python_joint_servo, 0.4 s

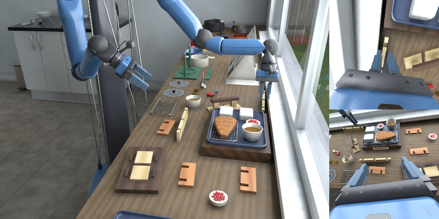R joints 0 1 129 39 -94 141, 489 -76 257, 44 63 -64, 82 -58 0, 94. L joints 31 37 58 11 -92 102, 598 474 94, 13 -14 -98, -74 -67 0, 18. Torso joints 786. Base. Camera 1486 -578 682, -78 45 -44, 52 86 -3
right.servo_j([0.004, 0.011, 2.247, 0.684, -1.638, 2.456])
right.gripper.move(0.094)
left.servo_j([0.535, 0.648, 1.009, 0.188, -1.614, 1.787])
left.gripper.move(0.018)
torso.move(0.786)
base.move(0.000, 0.000, 0.000)

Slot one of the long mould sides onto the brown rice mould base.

left.servo_j([0.536, 0.641, 0.994, 0.188, -1.593, 1.782])
